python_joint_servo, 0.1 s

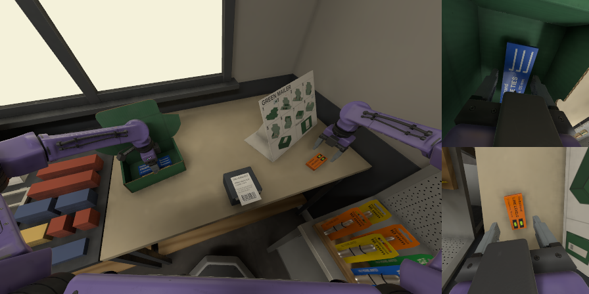R joints 117 53 41 73 -42 -83 -94, 569 -440 882, 0 0 -100, 80 60 0, 73. L joints 112 54 48 97 -59 -76 -2, 517 309 832, 1 0 -100, -87 -49 -1, 71. Torso joints 712. Base. Head 2 50. Camera 128 2 1424, 65 2 -76, 3 -100 0
right.servo_j([2.033, 0.924, 0.724, 1.281, -0.732, -1.456, -1.633])
right.gripper.move(0.073)
left.servo_j([1.948, 0.935, 0.834, 1.698, -1.021, -1.327, -0.042])
left.gripper.move(0.071)
torso.move(0.712)
base.move(0.000, 0.000, 0.000)
head.move(0.030, 0.868)

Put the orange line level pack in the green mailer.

right.servo_j([2.026, 0.927, 0.721, 1.289, -0.747, -1.430, -1.637])
left.servo_j([1.949, 0.936, 0.834, 1.699, -1.021, -1.327, -0.042])
head.move(0.029, 0.867)
